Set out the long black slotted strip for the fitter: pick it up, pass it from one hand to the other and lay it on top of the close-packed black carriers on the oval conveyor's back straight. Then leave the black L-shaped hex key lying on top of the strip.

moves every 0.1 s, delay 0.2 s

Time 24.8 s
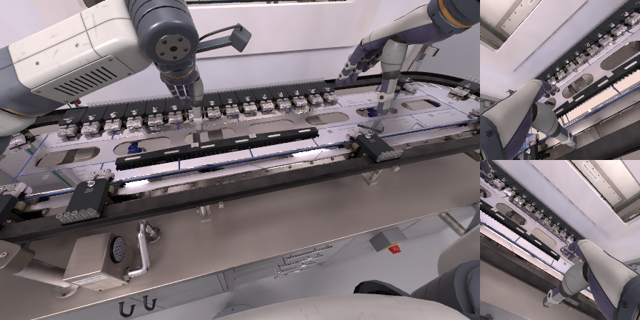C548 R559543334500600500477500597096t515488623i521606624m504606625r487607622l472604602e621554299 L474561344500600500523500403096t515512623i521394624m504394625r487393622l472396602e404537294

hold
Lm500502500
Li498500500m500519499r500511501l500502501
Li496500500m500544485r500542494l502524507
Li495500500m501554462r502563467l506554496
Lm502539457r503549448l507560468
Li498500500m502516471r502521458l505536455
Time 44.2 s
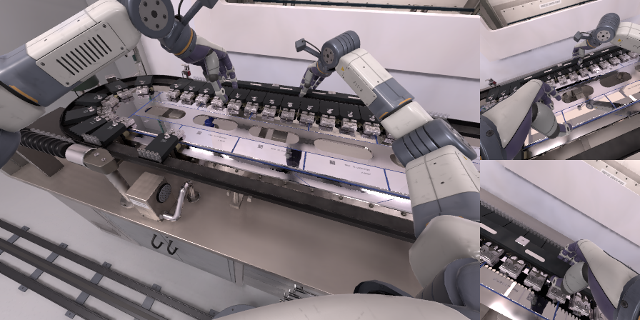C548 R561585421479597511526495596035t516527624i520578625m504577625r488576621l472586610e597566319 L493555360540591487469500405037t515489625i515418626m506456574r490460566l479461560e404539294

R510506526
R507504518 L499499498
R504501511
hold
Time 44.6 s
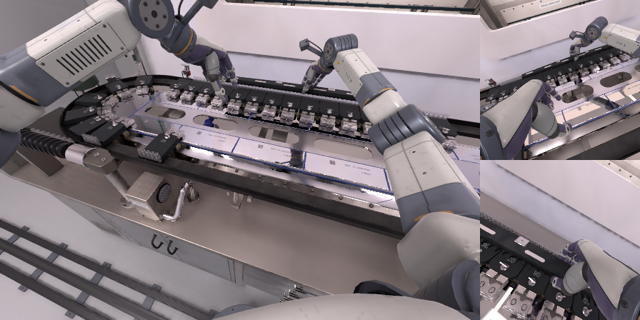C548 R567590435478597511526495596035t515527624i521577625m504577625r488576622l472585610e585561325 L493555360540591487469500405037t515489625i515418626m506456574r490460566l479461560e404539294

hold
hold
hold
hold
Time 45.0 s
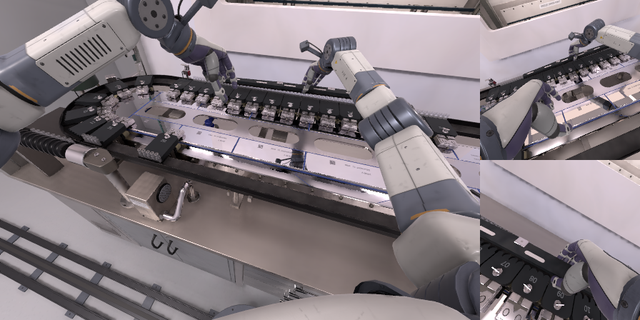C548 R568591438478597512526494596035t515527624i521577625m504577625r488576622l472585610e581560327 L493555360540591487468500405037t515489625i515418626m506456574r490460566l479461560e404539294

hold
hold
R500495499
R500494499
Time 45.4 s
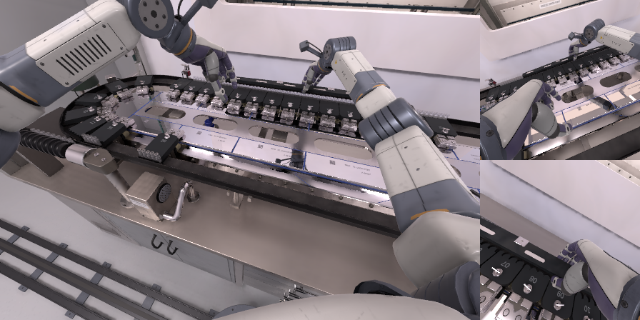C548 R568591438478597512526494596035t515527624i521577625m504577625r488576622l472585610e581560327 L493555360540591487468500405037t515489625i515418626m506456574r490460566l479461560e404539294

hold
hold
Rt504535484i500479495m500488497r500495499l500499500
hold
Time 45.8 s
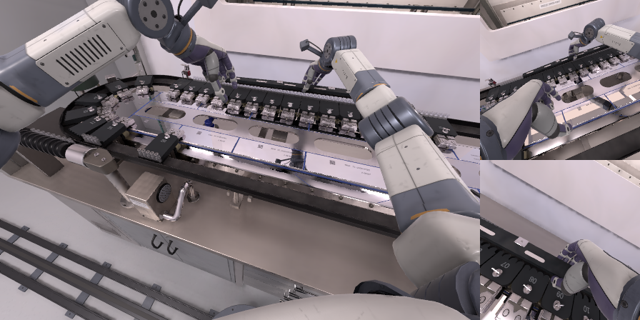C548 R568590438478597512526494596035t515527624i521577625m504577625r488576622l472585610e580559327 L493555360540591487469500405037t515489625i515418626m506456574r490460566l479461560e404539294

R500497498
R499501498
R500505498501500500500
R499510498501500501500
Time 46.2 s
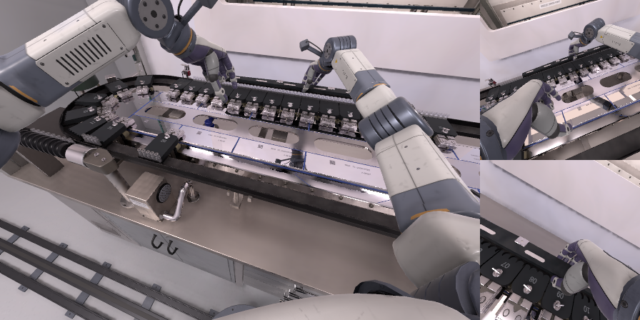C548 R568590438478597512526494596035t515527624i521578625m504577625r487576621l472584610e581559327 L493555360540591487469500405037t515489625i515418626m506456574r490460566l479461560e404539294

R500512498501501501500
R499515498
R500514499
R499514498
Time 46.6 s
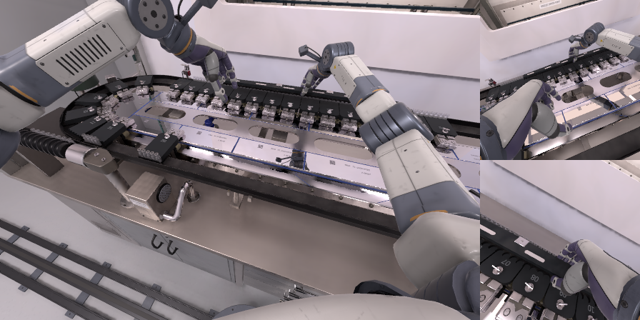C548 R568595438477597513526494596035t515527624i521577625m504577625r487576621l472584610e582563326 L493555360540591487468500405037t515489625i515418626m506456574r490460566l479461560e404539294

R499511499500500501500
R500508499
R500505499
R500503499
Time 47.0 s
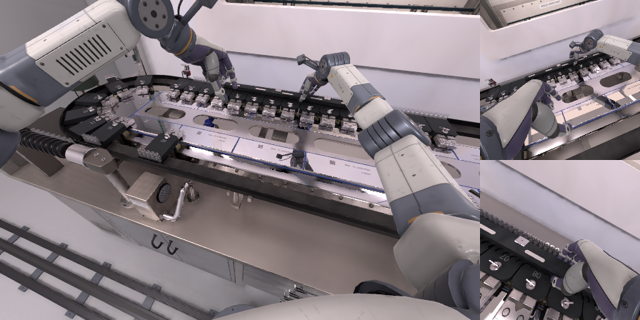C548 R568601437477596513527493596035t515527624i521578625m504577625r487576621l472584610e583566325 L493555360540591487469500405037t515489625i515418626m506456574r490460566l479461560e404539294

R500502499
hold
hold
R500501499t502532487i500481496m500489497r500496500
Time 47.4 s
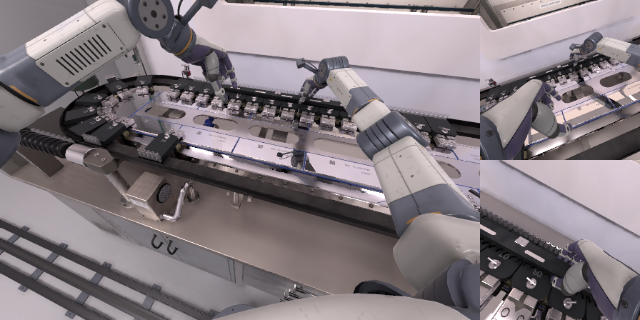C548 R568604438477596513527493596035t515527624i521578625m504577625r488576621l472584610e582567326 L493555360540591487469500405037t515489625i515418626m506456574r490460566l479461560e404539294

Rt503535485i500479495m500488497r500495500l500499500
hold
Rt501524492i499486498m500492498r500497500
Rt500506499i500497500m500498500r500499500l500501500
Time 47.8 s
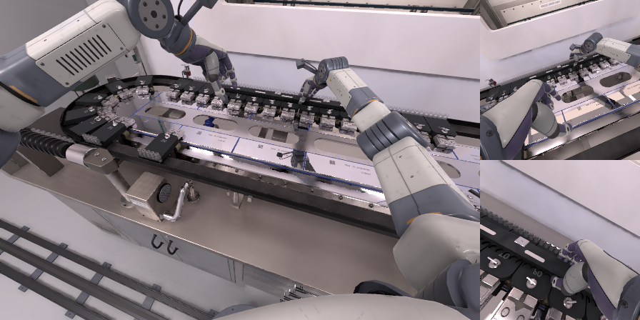C548 R568604438477596514527493596035t515527624i521578625m504577625r488576621l472583610e582567326 L493555360540591487468500405037t515489625i515418626m506456574r490460566l479461560e404539294

Rt500499500i500502500m500501500r500501500l500503500
Rt500497500i500504500m500504500r500504500l500504500
Rt500497500i500504500m500504500r500504500l500501500
Rl500498500
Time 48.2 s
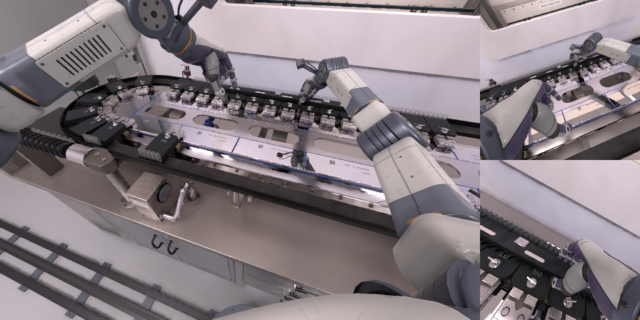C548 R568604438477596513527493596038t515525624i521579625m504578625r488577621l472584610e583567326 L493555360540591487468500405037t515489625i515418626m506456574r490460566l479461560e404539295

R500499500t500498500i500499500m500502500r500502500
R500494500t500498500i500495500r500502500l500496500
R501484500t500497500i500495500r500501500l500496500
R502470499t500494500m500497500r500497500
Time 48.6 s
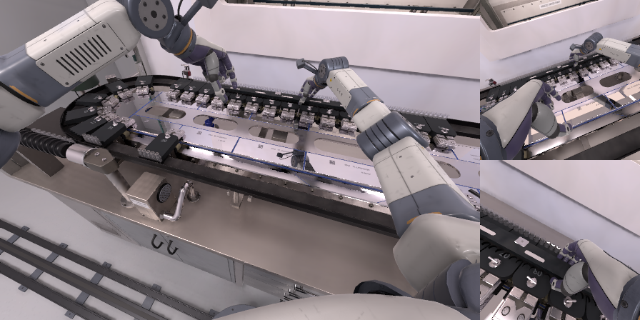C548 R568604438477596513527494596044t515523624i521582625m504581625r488581621l472584610e583567326 L493555360540591487469500405037t515489625i515418626m506456574r490460566l479461560e404539295

R505461494i500498500m500495500r500496500l500498500
R512463484
R519471478
R519483480l500500499
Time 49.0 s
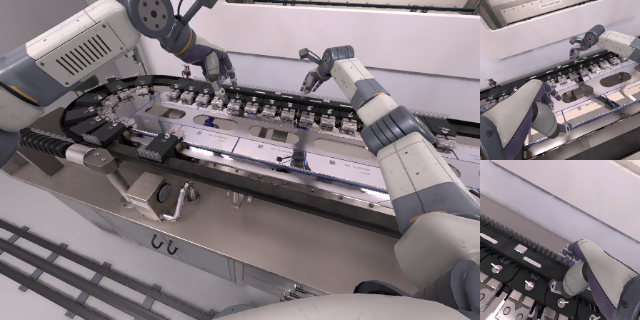C548 R569594437477596513527494596046t515518624i521577625m504579625r488579621l472580610e584563326 L493555360540591487468500405037t515489625i515418626m506456574r490460566l479461560e404539294

R513491487
hold
R500499499
hold
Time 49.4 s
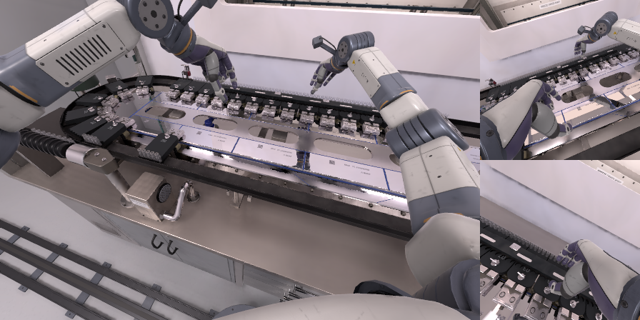C548 R575585430477596513527493596046t515516624i521577625m504577625r488578621l472579609e595562321 L493555360540591487468500405037t515489625i515418626m506456574r490460566l479461560e404539295

hold
hold
hold
R500501500
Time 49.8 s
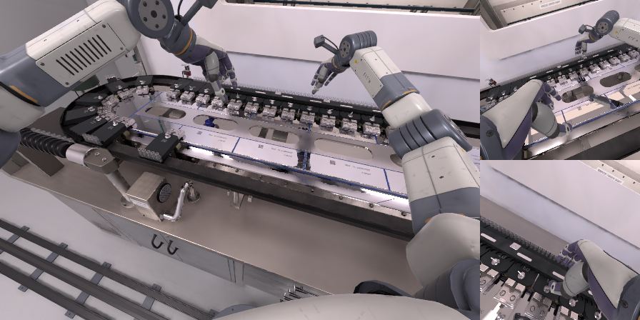C548 R575585429477596513527494596046t515516624i521577625m504577625r488578621l472579609e596562321 L493555360540591487468500405037t515489625i515418626m506456574r490460566l479461560e404539294

R500502501
R501503501
R501502501
hold
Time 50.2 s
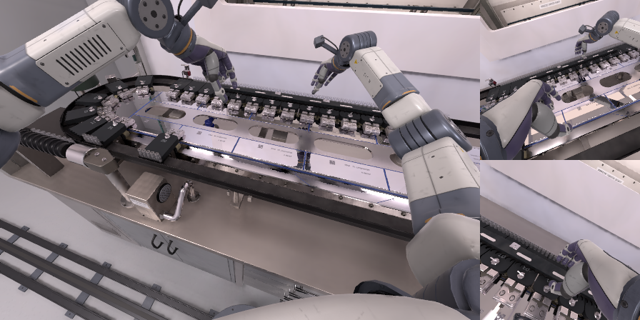C548 R575585429477596513527494596046t515516624i521577625m504577625r488578621l472579609e595562321 L493555360540591487469500405037t515489625i515418626m506456574r490460566l479461560e404539294

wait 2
Ri500501500
Rt500495501i499507501m500492497r500497499
Rt500485502i497517501m501475482r500483491l502488499
Rt500477500i495520500m502471467r502464469l506468487
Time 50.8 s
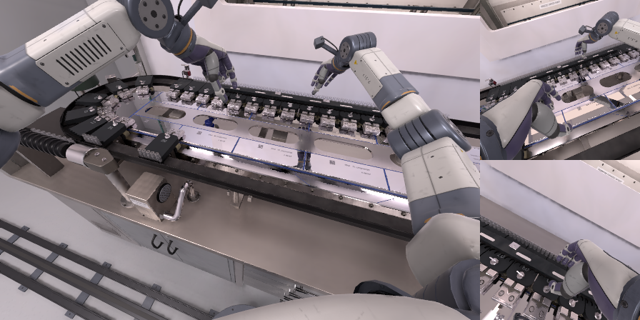C548 R576586430477596513527494596046t515516624i521577625m504577625r488578621l472579609e595562321 L493555360540591487469500405037t515489625i515418626m506456574r490460566l479461560e404539294

Rt500478498i495520497m502478457r502468453l507461465
Rm501491473r502484462l503476458
Rm500498486r501498478l501493470
Rm500500495l500500488
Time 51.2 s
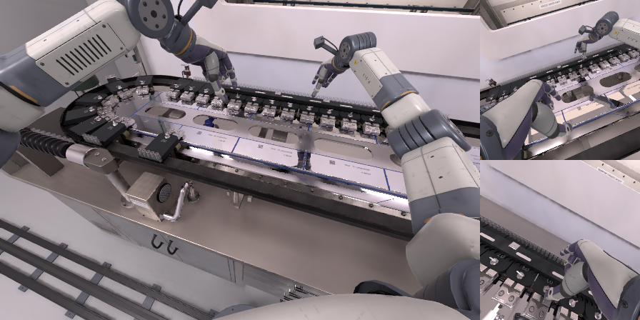C548 R576586430477596513527494596064t515494625i516600626m506546590r489542589l478545593e595562321 L493555360540591487468500405037t515489625i515418626m506456574r490460566l479461560e404539294

Rr500501497l501500498
R501500498t500513501i500491501r500500498l501501496
R505499494500501499500t500512501i500489501m500500499r500500499e505505497
R511497487499503499500t500512500i500487500
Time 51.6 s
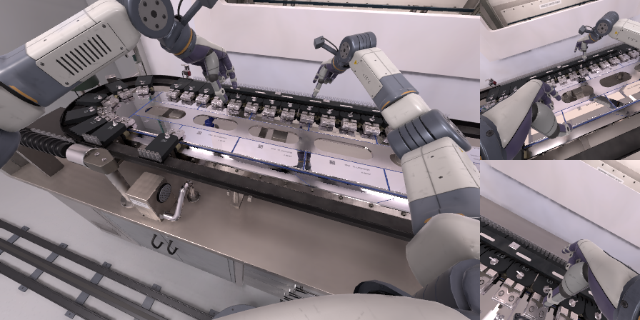C548 R576586430477596513527494596072t515488623i515606624m506544575r490540567l479538563e595562321 L493555360540591487469500405037t515489625i515418626m506456574r490460566l479461560e404539294

R520495477499505499500t500509495i500486490l500500499
R528492468498506499500t500512488i500486484
R535491461498507499500t501511484i501489485
R537489458498508499500t501509487i502491492
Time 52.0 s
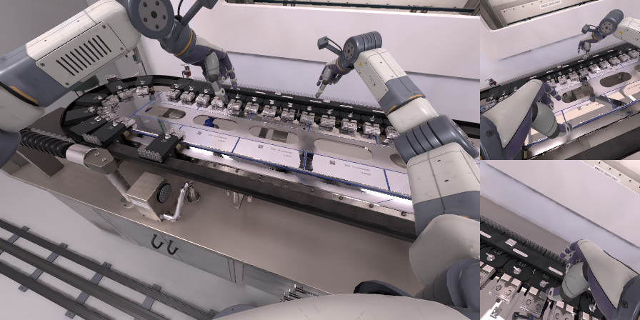C548 R580585425478597513530494595046t515504623i515587623m506544574r490540566l479539560e600564317 L493555360540591487468500405037t515489625i515418626m506456574r490460566l479461560e404539294

R537490457497508499500t501512493i501490498
R538490456497508499500t501510498i502489500
R538491457497508499500t501511499i500495500
R538492456497508498500t500506500i500498500
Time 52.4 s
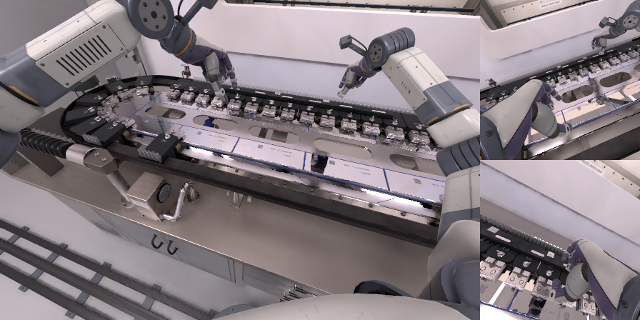C548 R594581409482597513540495591024t516519607i517572608m506544574r490540566l479539560e615563305 L493555360540591487468500405037t515489625i515418626m506456574r490460566l479461560e404540295

R538493456497509498500t500499499i501496498m500500499r500500499
R538495456497509498500t500495500i501497500m501500500r499500500
R538496456497508499500t500501500i500498500
R537499457497508499500m500500501
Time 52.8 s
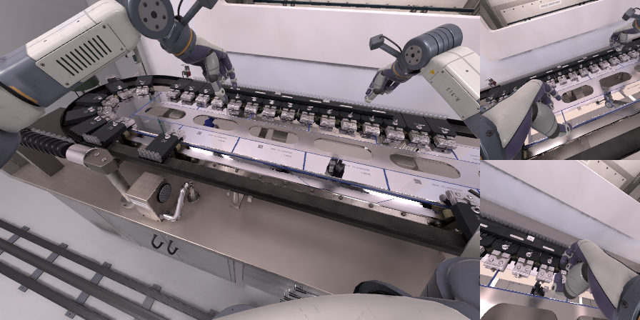C548 R609578392485598512550497586012t517528606i518566608m506544574r490540566l479539559e627559289 L493555360540591487468500405037t515489625i515418626m506456574r490460566l479461560e404540294

R538500457497508499500t501504500
R538502457497508498500t501506498i501494498m500500499r501500499l500500499
R538504457497508498500t500501500i500500501m499500500r501500500l500499500
R537506457497509499500i500501500m500500501l500500501e506479454
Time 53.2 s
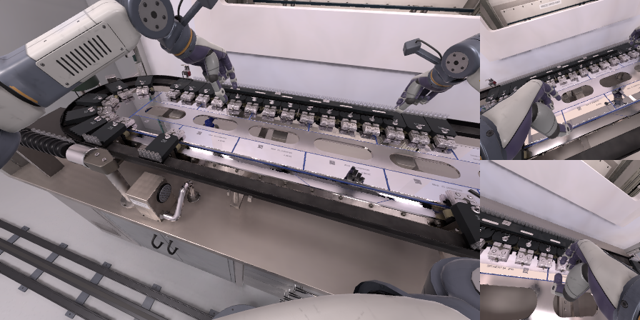C548 R624577374489599510560499580010t517529606i518564608m506543574r489540566l479539559e635552271 L493555360540591487468500405037t515489625i515418626m506456574r490460566l479461560e404540294

R537508458497509499500m500500501l500500501
R537510458498508499500i500501500
R537511458498508498500
R536512458497508498500
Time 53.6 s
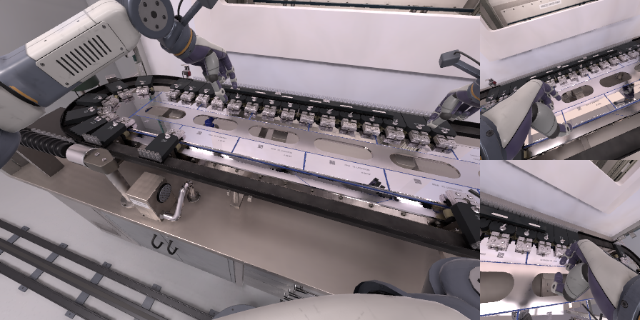C548 R639579357492599508569500572009t517530606i518563607m506543575r490540566l478539560e638543253 L493555360540591487468500405037t515489625i515418626m506456574r490460566l479461560e404540295

R536513459497508498500
R536513459497508498500e494490469
R537514459498509498500e494493471
R536516460498509499500e494495474
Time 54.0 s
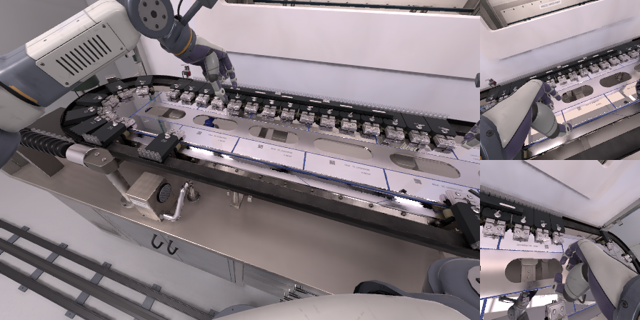C548 R654584341495600505577500564009t517530606i518564608m506543575r490540566l478539560e637535238 L493555360540591487468500405037t515489625i515418626m506456574r490460566l479461560e404539295

R534521461498508499500
R532526463497508498500
R526529469497508498500
R521528476498507498500
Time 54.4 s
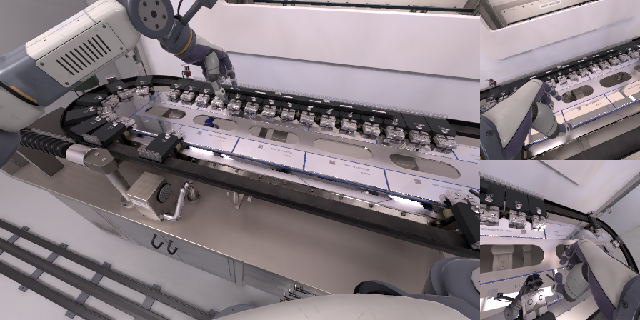C548 R668591324497600503584501555009t517530606i518564608m506543575r490540566l478539560e634532227 L493555360540591487469500405037t515489625i515418626m506456574r490460566l479461560e404539295

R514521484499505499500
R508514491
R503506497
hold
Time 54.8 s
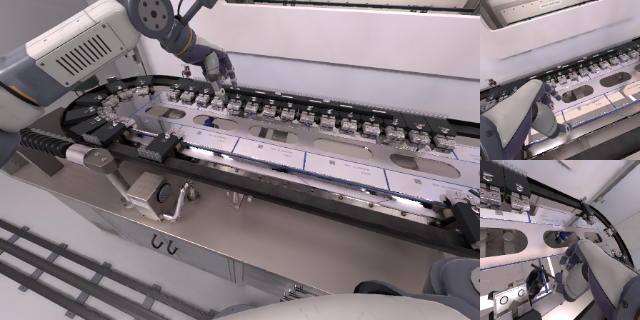C548 R677601314500600501588500547009t517530606i518564608m506543575r490540566l478539560e633531224 L493555360540591487469500405037t515489625i515418626m506456574r490460566l479461560e404539294

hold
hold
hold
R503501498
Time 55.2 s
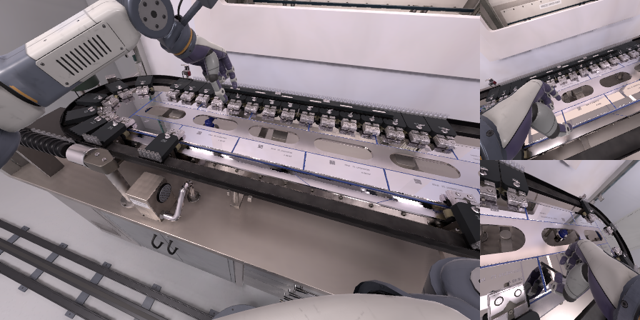C548 R678603313500600501589500546009t517530606i518564608m506543575r490540566l478539560e633531224 L493555360540591487469500405037t515489625i515418626m506456574r490460566l479461560e404539294

R506502496e500503497
R511503493500501500500e500504497
R515504491
R514503492
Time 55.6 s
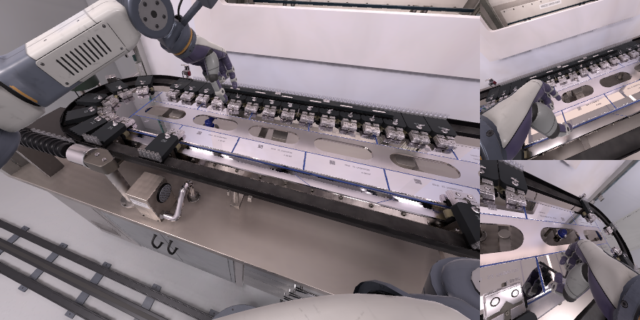C548 R680603312500600500589500546009t517530606i518564608m506543575r490540566l478539560e633532224 L493555360540591487468500405037t515489625i515418626m506456574r490460566l479461560e404539294

R510502494
hold
hold
R500500500
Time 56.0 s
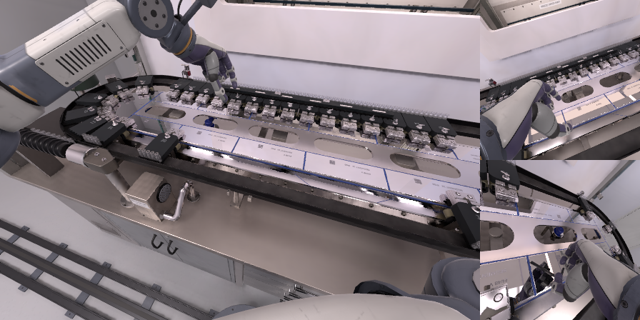C548 R684604309499600500589500546009t517530606i518564608m506543575r490540566l478539560e633532223 L493555360540591487469500405037t515489625i515418626m506456574r490460566l479461560e404539294

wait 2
R500505500
R501511500500499500500
R501518501
R501522501500498500500
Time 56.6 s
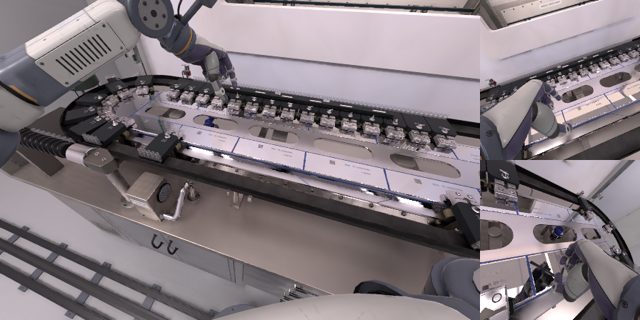C548 R685605309500600500589500546009t517530606i518564608m506543575r490540566l478539560e633532223 L493555360540591487468500405037t515489625i515418626m506456574r490460566l479461560e404539295

R500522500
R500518500
R499513500e502506502
R500508500
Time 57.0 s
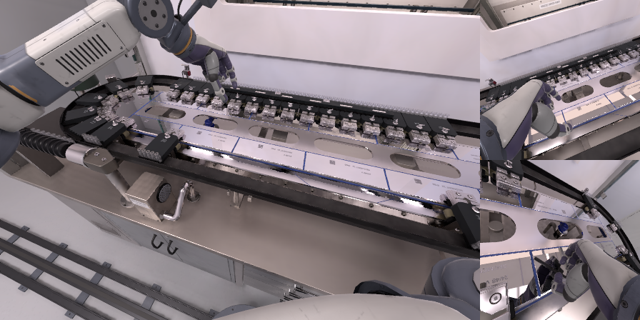C548 R685614309500600500588500547009t517530606i518564608m506543575r490540566l478539560e634534225 L493555360540591487468500405037t515489625i515418626m506456574r490460566l479461560e404539294

hold
R500502500
Ri499501501
hold
hold
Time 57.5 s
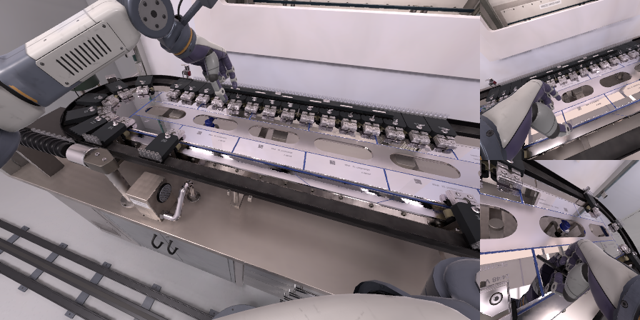C548 R685616310500600501588500547009t517530606i518563607m506543575r490540566l478539560e635536226 L493555360540591487468500405037t515489625i515418626m506456574r490460566l479461560e404539295

Rt500505500i500496501
hold
Ri500495500
R500502499i500495500
R500501499t500501500
Rt500497500i500496501
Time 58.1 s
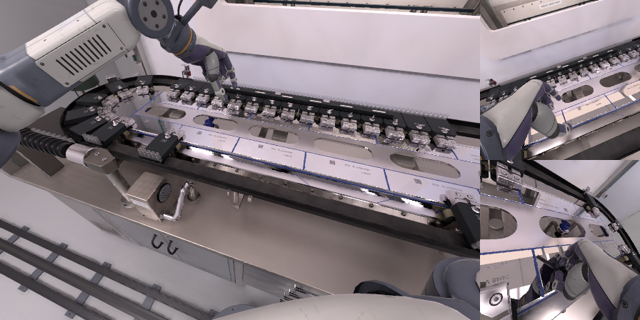C548 R685616310500600501588500547003t517534606i518560607m506543575r490540566l478539560e635536226 L493555360540591487469500405037t515489625i515418626m506456574r490460566l479461560e404539295

Ri500496501
Ri500496500
Rt500501500i500499500
Rt501504499i501498499m500500498r500500499l501500498
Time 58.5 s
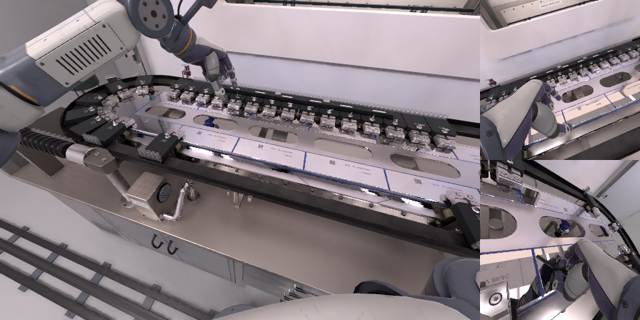C548 R685616310500600501588500547001t517533606i519555608m506543575r490540566l478539560e635536226 L493555360540591487469500405037t515489625i515418626m506456574r490460566l479461560e404539295

Rt501506498i501497498m500500497r500500497l501500497
Rt501505498i501496498m500500497
Rt500504499m500500497r500500497l501500497
R500501500m500500497r500500497
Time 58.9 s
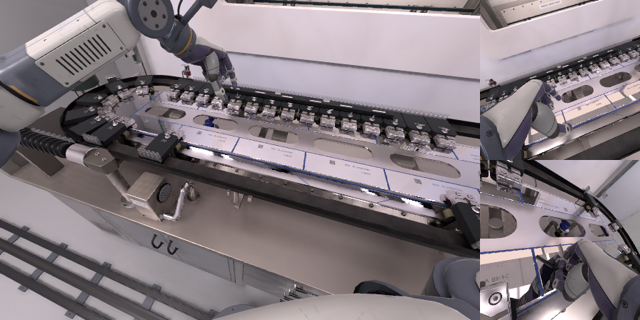C548 R685616309500600500588500547000t518536605i520552607m506543572r491540564l479539558e635536226 L493555360540591487469500405037t515489625i515418626m506456574r490460566l479461560e404539294

Ri500496499m500500497l500500498
Rt500504498m500500497r499500497l500500498
Rm500500497l500500498
R500502500m500500497r500501497l500501498
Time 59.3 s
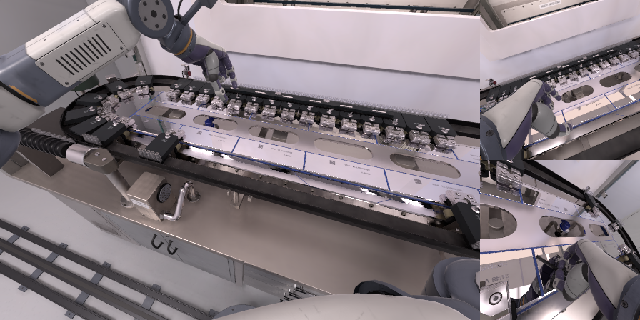C548 R685616309500600501588500547000t518536606i519552607m506543568r491540561l479539555e635536226 L493555360540591487468500405037t515489625i515418626m506456574r490460566l479461560e404539295

hold
Rm500501497l500501498
hold
Rr499501499l500501499
hold
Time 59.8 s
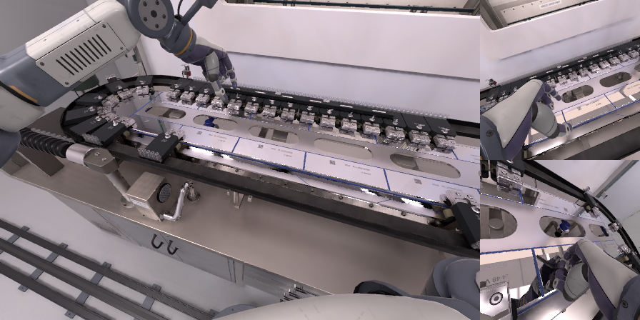C548 R685616310500600501588500547000t517536606i519552607m507544565r491541557l479540552e635536226 L493555360540591487468500405037t515489625i515418626m506456574r490460566l479461560e404539295

hold
R500499500r500502499
R500496500
R500492500
R500488500
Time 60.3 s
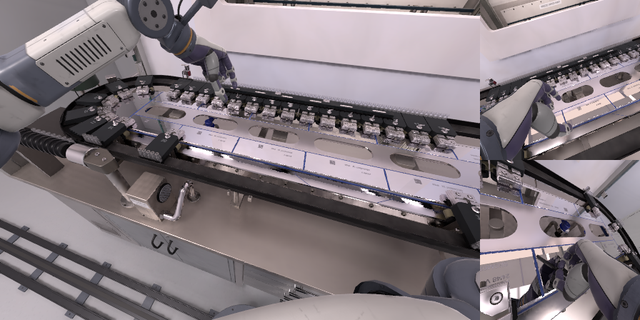C548 R685616309500600500588500547000t517536606i519552608m507544563r490542556l478541551e635535226 L493555360540591487468500405037t515489625i515418626m506456574r490460566l479461560e404539294

R500481499t501505498i501495497
R500474500
R500469500e497494494
R500468500e497496493
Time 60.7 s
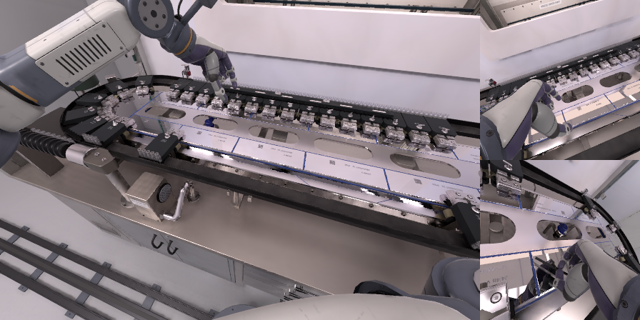C548 R685610309500600500588500547000t517537606i519552608m507544563r490543556l478541551e634534225 L493555360540591487469500405037t515489625i515418626m506456574r490460566l479461560e404539294

R500475500
R500484500
R501492500
hold
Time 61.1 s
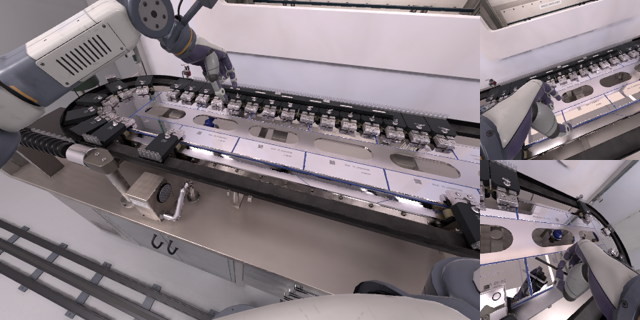C548 R685599309500600500588500547000t518537606i519552608m507544563r490543556l478541551e633532222 L493555360540591487468500405037t515489625i515418626m506456574r490460566l479461560e404539295

R500500500
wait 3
R497497504
R492494510500499500500
R483489520500497500500
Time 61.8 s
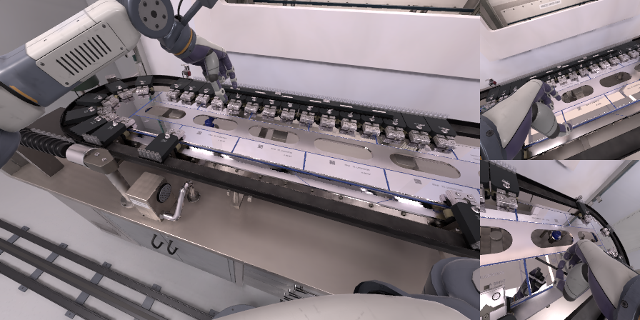C548 R685598309500600500588500547000t518537606i519552608m507544563r490543556l478541551e632531222 L493555360540591487469500405037t515489625i515418626m506456574r490460566l479461560e404539294

R475485528501495500500
R468483536501493500500e505503515
R464483540501493500500
R462484543502493500500
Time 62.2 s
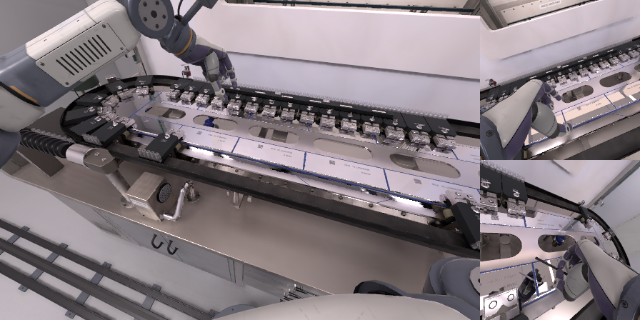C548 R679594316500600501586500550000t518537606i519552608m507544563r490543556l478541551e633530225 L493555360540591487469500405037t515489625i515418626m506456574r490460566l479461560e404539295

R463487542502493500500
R462488543502492501500
R462488543501492501500t500504499l500501500e507514532
R461488544501493500500e507519535
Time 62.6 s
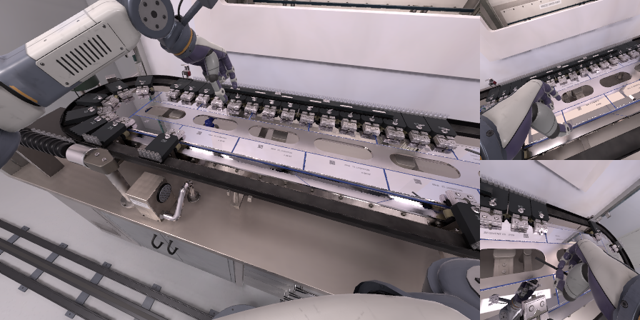C548 R664588332500600503581498559000t518537606i519552608m507544563r490543556l478541551e635532233 L493555360540591487469500405037t515489625i515418626m506456574r490460566l479461560e404539294

R462489544502493500500
R462490543502493500500
R462492543502493501500
R461493544502492500500
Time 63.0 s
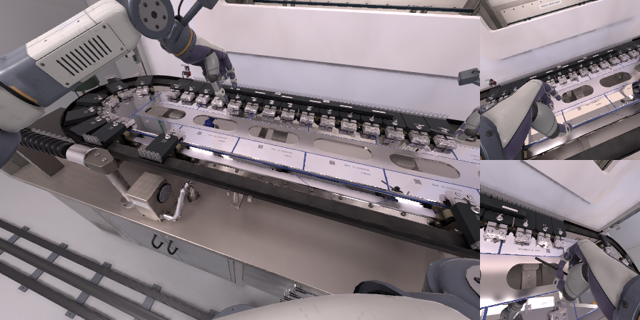C548 R649583350499600505575498567000t517537606i519552608m507544563r490543556l478542551e638539247 L493555360540591487468500405037t515489625i515418626m506456574r490460566l479461560e404540294

R461495544502492500500
R460497544501492500500
R461499544501493501500
R462501544502493500500
